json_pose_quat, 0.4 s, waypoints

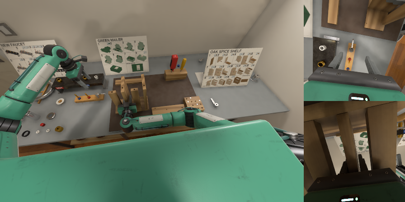R 530 98 125, 99 0 -14, 0 100 0, 25. L 635 342 207, -1 -17 -99, -100 1 1, 72. Base. Head -9 58. Camera 124 -8 706, 52 -8 -85, -15 -99 0
{"right": {"position": [0.530, 0.098, 0.125], "rotation": [0.654, 0.001, 0.756, -0.002], "gripper": 0.025}, "left": {"position": [0.635, 0.342, 0.207], "rotation": [0.062, 0.700, -0.709, 0.056], "gripper": 0.072}, "base": [0.000, 0.000, 0.000], "head": [-0.150, 1.015]}

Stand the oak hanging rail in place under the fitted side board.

{"right": {"position": [0.530, 0.099, 0.124], "gripper": 0.000}}
